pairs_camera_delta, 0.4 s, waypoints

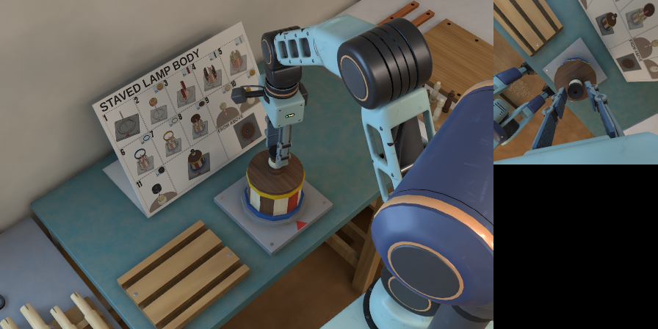R 64 -34 1326, -1 62 79, -34 -74 58, 45. Base. Camera 2028, 1 -62 -78

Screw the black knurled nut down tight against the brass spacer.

position x=+1 y=+0 z=+0 rotation rx=+0.2 ry=-29.8 rz=-37.2
